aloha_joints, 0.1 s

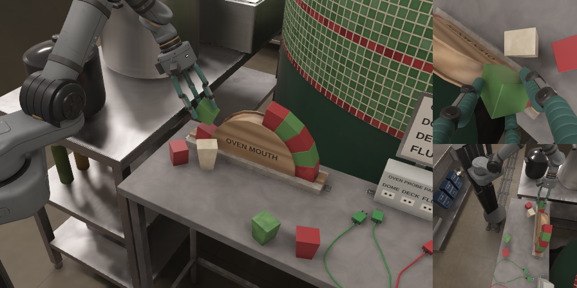R joints -18 -23 39 97 -56 59 -59, 610 196 161, 34 -37 -87, -90 -40 -18, 58. Torso joints 936. Base. Camera 243 -755 819, 32 72 -62, 92 -38 3
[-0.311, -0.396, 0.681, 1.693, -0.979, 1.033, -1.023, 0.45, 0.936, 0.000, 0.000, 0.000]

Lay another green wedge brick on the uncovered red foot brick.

[-0.350, -0.368, 0.792, 1.566, -0.970, 1.070, -0.854, 0.37, 0.936, 0.000, 0.000, 0.000]
